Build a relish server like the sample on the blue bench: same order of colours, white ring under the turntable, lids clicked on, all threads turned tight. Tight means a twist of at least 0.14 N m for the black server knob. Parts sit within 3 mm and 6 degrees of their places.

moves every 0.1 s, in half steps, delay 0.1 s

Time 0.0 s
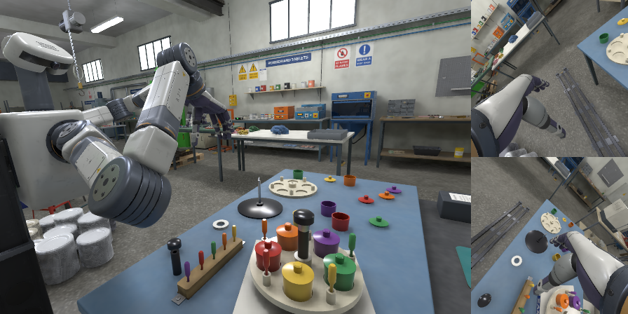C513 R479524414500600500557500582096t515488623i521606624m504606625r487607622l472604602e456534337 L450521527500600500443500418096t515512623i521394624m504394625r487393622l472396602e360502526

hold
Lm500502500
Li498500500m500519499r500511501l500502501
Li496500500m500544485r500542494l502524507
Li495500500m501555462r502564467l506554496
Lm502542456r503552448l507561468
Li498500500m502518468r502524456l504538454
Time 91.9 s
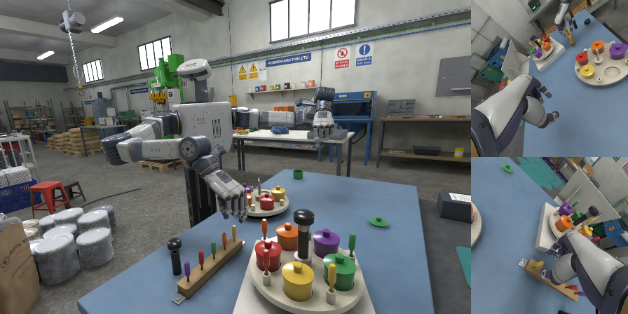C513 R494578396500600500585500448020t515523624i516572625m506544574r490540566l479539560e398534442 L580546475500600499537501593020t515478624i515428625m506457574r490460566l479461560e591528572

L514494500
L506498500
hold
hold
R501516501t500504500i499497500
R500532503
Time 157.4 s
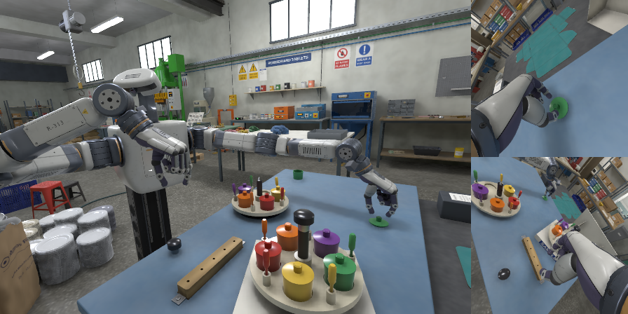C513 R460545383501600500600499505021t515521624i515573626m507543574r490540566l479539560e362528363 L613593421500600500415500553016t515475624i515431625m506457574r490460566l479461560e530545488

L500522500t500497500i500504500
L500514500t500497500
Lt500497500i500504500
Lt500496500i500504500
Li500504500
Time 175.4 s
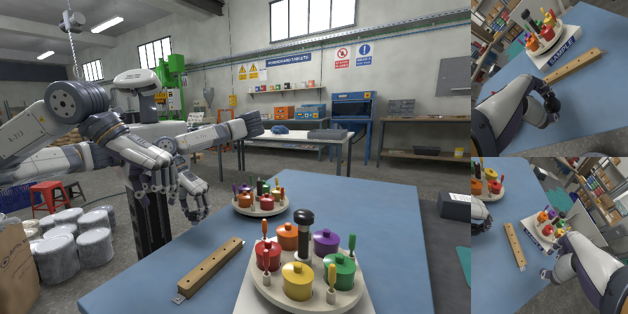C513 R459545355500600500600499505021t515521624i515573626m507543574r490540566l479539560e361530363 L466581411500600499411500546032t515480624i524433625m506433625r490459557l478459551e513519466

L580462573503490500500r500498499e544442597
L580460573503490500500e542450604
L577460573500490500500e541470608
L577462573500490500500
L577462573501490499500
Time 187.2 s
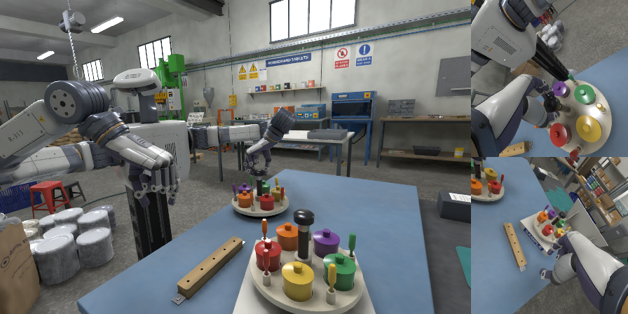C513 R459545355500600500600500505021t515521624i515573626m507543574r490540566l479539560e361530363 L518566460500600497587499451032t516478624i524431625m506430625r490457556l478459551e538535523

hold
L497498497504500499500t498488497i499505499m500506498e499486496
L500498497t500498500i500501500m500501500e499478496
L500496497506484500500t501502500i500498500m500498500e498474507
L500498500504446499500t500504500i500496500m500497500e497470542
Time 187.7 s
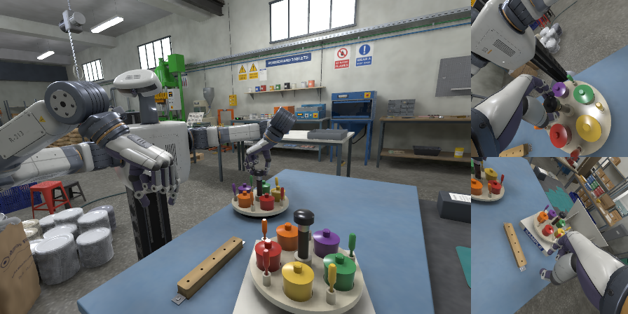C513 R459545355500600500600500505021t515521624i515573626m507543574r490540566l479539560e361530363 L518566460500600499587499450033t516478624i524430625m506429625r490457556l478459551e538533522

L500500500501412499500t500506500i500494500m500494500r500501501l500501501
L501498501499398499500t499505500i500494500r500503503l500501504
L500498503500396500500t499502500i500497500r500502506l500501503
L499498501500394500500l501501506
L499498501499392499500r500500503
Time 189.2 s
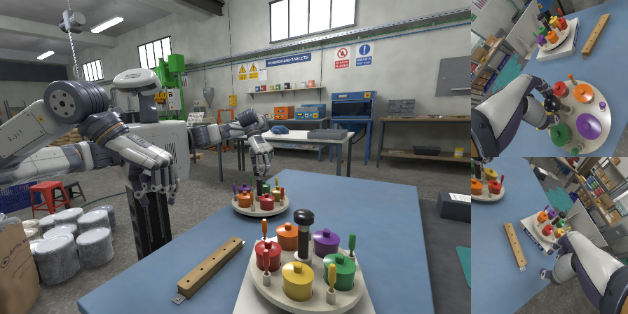C513 R459545355500600500600500505021t515521624i515573626m507543574r490540566l479539560e361530363 L518566460500600501452499588046t515484625i524423625m506423625r490460566l479461559e529530561

L500498497501396499500e527444396
L500500497501404499500
L500500500500440497500
L499500501501478499500
L500500503503496500500
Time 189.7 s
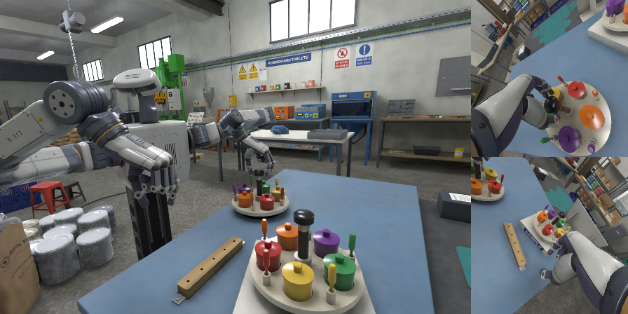C513 R459545354500600500600500505021t515521624i515573626m507543574r490540566l479539560e361530363 L518565459501600499403501526046t515484625i524423625m506423625r490460566l479461559e534520539

hold
Lt500495500i500507500m500505500
L500502500i500510500
Lt500495500i500505500m500505500
Lt500495500i500501500m500505500
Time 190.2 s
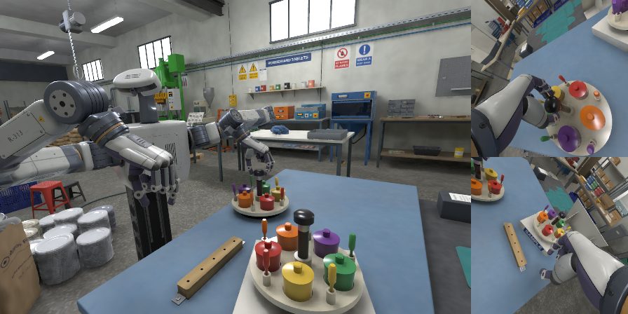C513 R459545354501600500600499505021t515521624i515573626m507543574r490540566l479539560e361530363 L518565460501600501403501524038t515481625i524429625m506426625r490460566l479461559e535520538

L500502500500504500500t500501500i500499500m500505500
L500502500500514500500t500495499i499504499m500502499
L500502500501532501500t500488497i499508498m500504498r500500497l500500498
L500502500501562501500t500485497i499509499m500504498
L499500501501586501500m500505498r500500497l501500497
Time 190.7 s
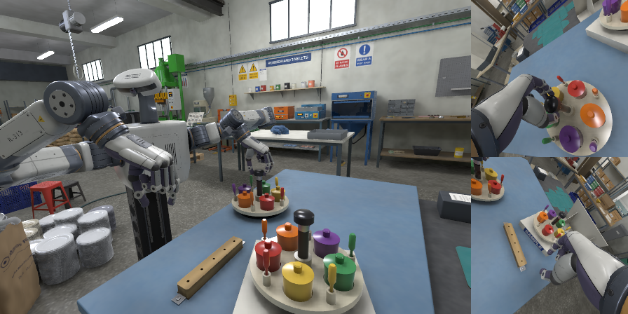C513 R459545354501600500600499505021t515521624i515573626m507543574r490540566l479539560e361530363 L518566460501600501406500535034t516479624i524430625m506430625r490460565l479461559e534521541

L500500503499596501500t501484496i499509498m500506498r500500497l501499497
L499500501499600501500t501483496i499511497m500508498r500500497
L499500501500598500500t502481495i498512497m500509497r500500497l500500498
L500500500501598501500r500500497l500500498
L501500501500600503500l500500498
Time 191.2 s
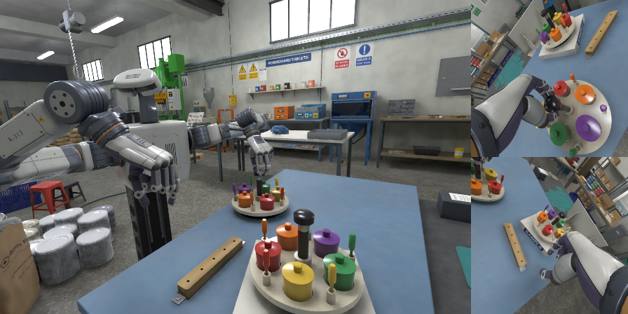C513 R459545355501600500600499505021t515521624i515573626m507543574r490540566l479539560e361530363 L518566460501600502463499593033t515477624i524430625m506430625r490460560l479460555e529531561

L501500501500598503500r500499498l500499498
L500500503500600503500
L499500501501600501500
L500500500501600501500t500482496r499499499l500499499
L500500500501598501500
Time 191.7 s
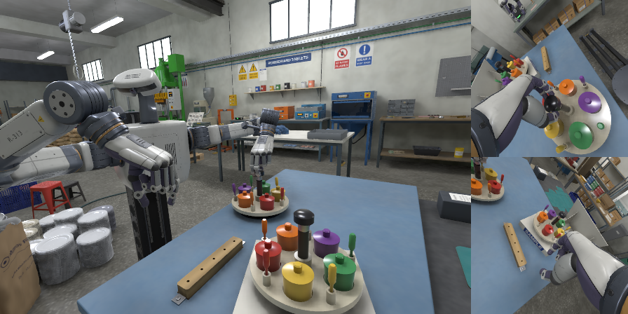C513 R459545354500600500600500505021t515521624i515573626m507543574r490540566l479539560e361530363 L518566460502600501550499587033t516477624i524429625m506430625r491459558l479459552e530533559

L499500501501600501500
L501500501501598501500m500508498r500499499l500499499
L500500500500600500500t502483496i499511497
L500500500500600500500t502488497i499509498m500506498r500499499
L500500500500598500500t502485497i499510498m500507498r500499499
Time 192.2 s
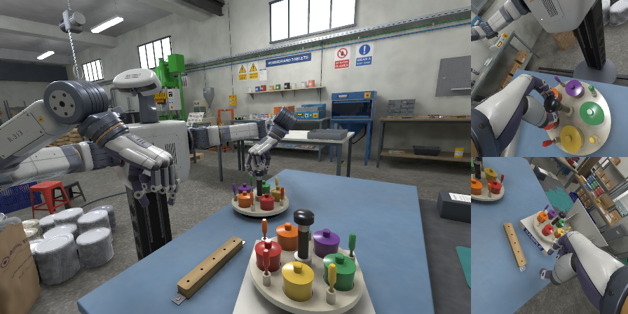C513 R459545354500600500600500505021t515521624i515573626m507543574r490540566l479539560e361530363 L518566460501600500599499515033t514478624i524430625m506430625r490458556l478458551e537534538

L500500500501596501500t502487497i499508498m500505498
L500500500503568500500
L500500500501530499500
Li499509498
L501498501m500505499
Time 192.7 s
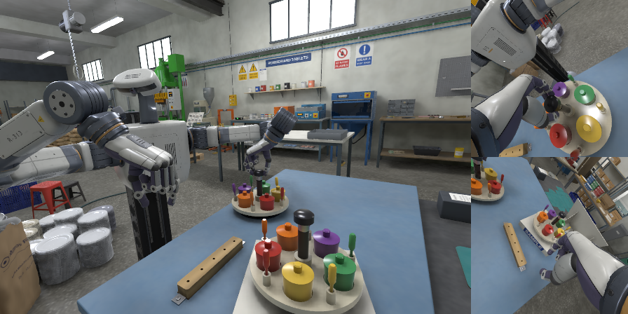C513 R459545354500600500600500505021t515521624i515573626m507543574r490540566l479539560e361530363 L518566459500600500587500451033t515478624i524430625m506430625r490457556l478458551e538535522

hold
Le499482504
Lt501494499i499504499m500503499
Lt500501500i500499500m500499500
L501498501500470500500t500503500i500497500m500497500e498478524
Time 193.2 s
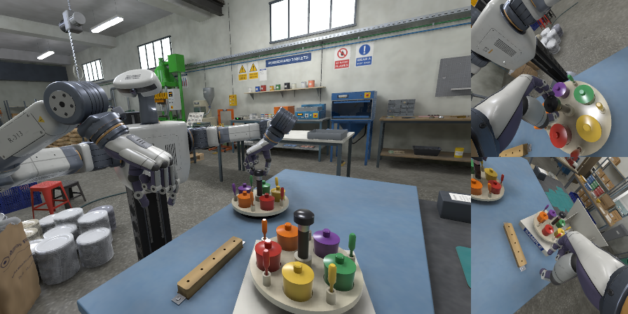C513 R459545354501600500600499505021t515521624i515573626m507543574r490540566l479539560e361530363 L518566460500600500587500451033t515478624i524430625m506429625r490457556l478458551e538533522

L500498500500430500500t500505500i500496500m500496500
L500498503500404500500t500505500i500494500m500495500r500501502l500501501e495490581
L500500503500396500500t500503500r500502506l501502505
L500500500500396500500i499498500m501498500r500501504l501503505
L500500500499394501500r500502504l500501504
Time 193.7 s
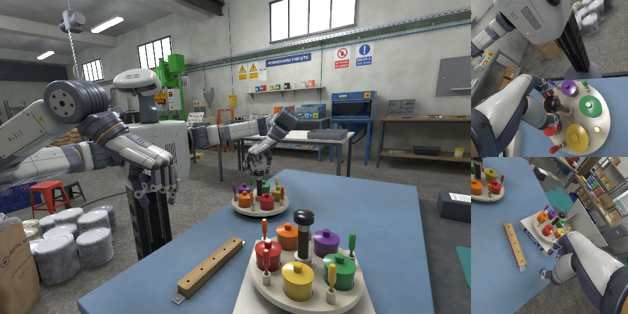C513 R459545355501600500600499505021t515521624i515573626m507543574r490540566l479539560e361530363 L518565460501600501598499518046t515484624i524423625m506423625r490459559l478459554e536531541

L500498500497394500500r500501505l500500503
L500498500499394499500l500500503
L499500501499394499500r500499503
L499500499497394500500r500500502
L499500499497398500500l501500501
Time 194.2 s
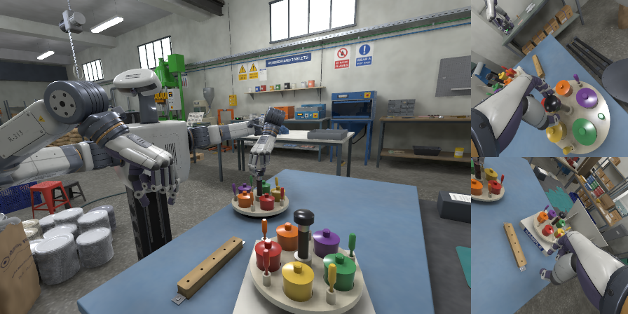C513 R459545355501600500600499505021t515521624i515573626m507543574r490540566l479539560e361530363 L518565460500600502550498587046t515484624i523423625m507423625r490460565l478460558e530533558

L499500499499400499500
L500500500499400499500e497488503
L500498500499402499500
L499498499500400500500
L499500499500396500500
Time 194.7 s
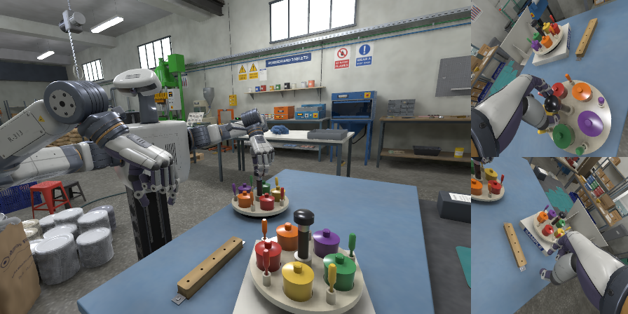C513 R459545355501600500600499505021t515521624i515573626m507543574r490540566l479539560e361530363 L518565460500600500454500589046t515484624i523423625m507423625r490460566l479460559e530530560

L500502497500394500500e528452406
L500500497501396499500
L500498500501416499500
L500500500501456499500
L500502503503488500500
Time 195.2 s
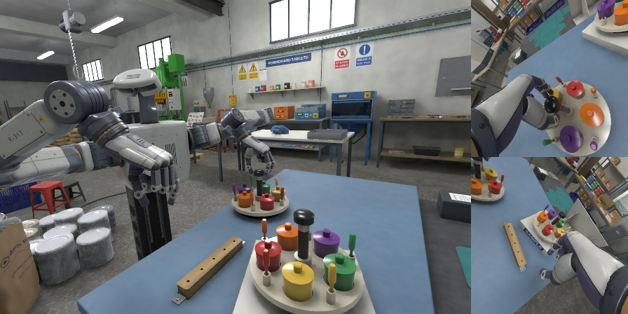C513 R459545354500600500600500505021t515521624i515573626m507543574r490540566l479539560e361530363 L518565459500600499404500529046t515484624i523423625m507423625r490460566l479460559e534521541

hold
hold
hold
L500500497
L499500499
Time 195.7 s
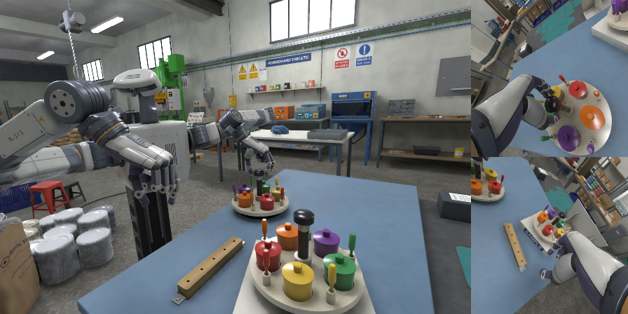C513 R459545355501600500600499505021t515521624i515573626m507543574r490540566l479539560e361530363 L518565460500600500403500524046t515484624i523423625m507423625r490460566l479460559e535521539

hold
hold
hold
L500502500t500490500i500505500m500505500
L500504500
Lt500495500i500505500m500505500
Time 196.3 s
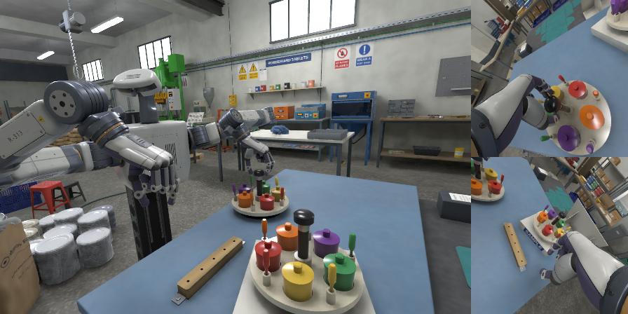C513 R459545355501600500600499505021t515521624i515573626m507543574r490540566l479539560e361530363 L518565460500600500403500524043t515482624i523424625m507424625r490460566l479460559e535521538

Lt500502500i500505500m500505500
L501502499500508500500t501497499i500502499m500502499
L501502499500520500500t501488498i500505499m500504499r500499498l500500498
L499500501500544500500t502479495i499507498m499506497r500500497
L499500501500572500500t502479495i499508499m500507498l500500497
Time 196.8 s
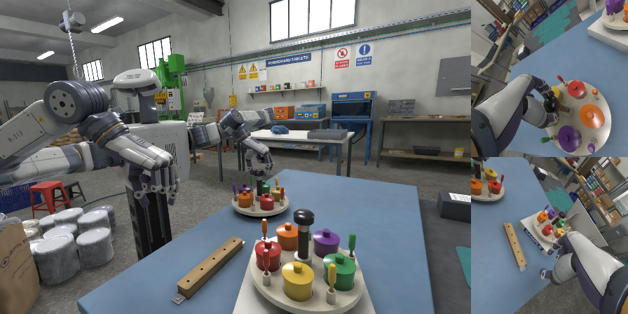C513 R459545355501600500600499505021t515521624i515573626m507543574r490540566l479539560e361530363 L518566459500600500405500531034t515479624i524429625m506429625r490460566l479460559e535522540

L500500500500590500500t501480495i499509499m500509498r500500497
L501500499499598501500i499509498m500509498r500500497l501499498
L501500499499598501500r500500497l501499498
L500500500500598500500r500500497l500499498
L500500500500598500500
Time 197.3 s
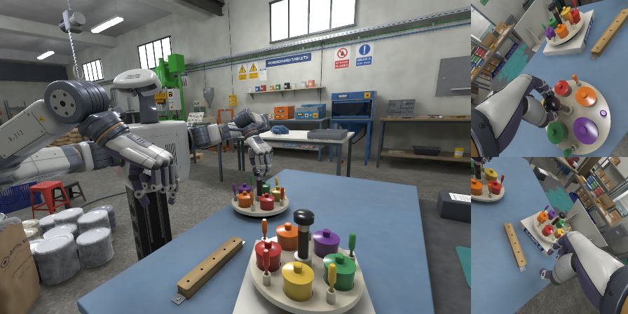C513 R459545355501600500600499505021t515521624i515573626m507543574r490540566l479539560e361530363 L518566460500600501454499589032t515477624i523429625m506429625r490460561l479460555e529531560

L500500500500598500500r500499497l500500498
L500500500500600500500
L501500499500600500500l500499498
L499500499500598500500r499499499
L499500499500598500500
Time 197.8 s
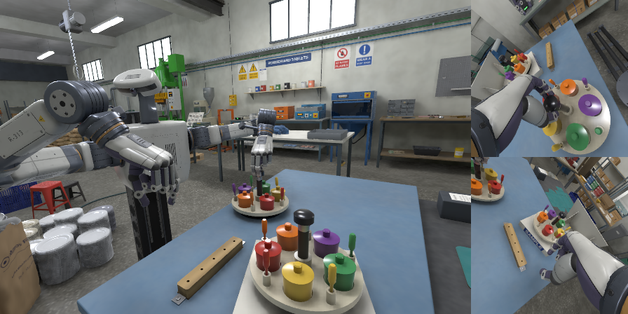C513 R459545355500600500600500505021t515521624i515573626m507543574r490540566l479539560e361530363 L518566460501600501548499588032t516477624i523429625m506429625r491459557l478459552e531534557

L499500499501600501500
L500500500501598501500r500499499l500500499
L500500500500598500500
L499500499501600499500
L497500500501600499500t499480495r500499499
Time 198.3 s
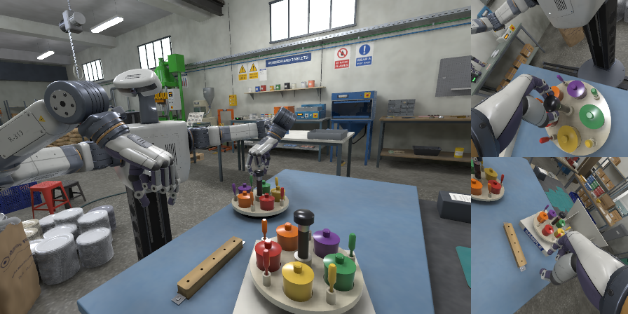C513 R459545355500600500600500505021t515521624i515573626m507543574r490540566l479539560e361530363 L518566460500600499596500526032t516477624i523429625m506429625r490458556l478458551e536535541

L497500500501600499500
L499500501501590499500
L499500501501556499500
hold
L499500501503504497500
